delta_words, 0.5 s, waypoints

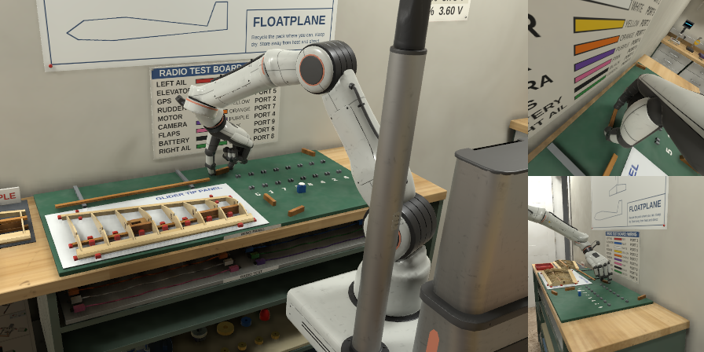R -103 633 1522, -16 97 17, 73 0 69, 30, tips 21 32 176, 21 103 178, 9 62 99, -14 58 88, -30 57 80. Camera 669, 2 40 92, 100 -4 0

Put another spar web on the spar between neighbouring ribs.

R down 1 near 1 tipaway 0 open 2t500499500i500501500m500500500r500500500l501500501
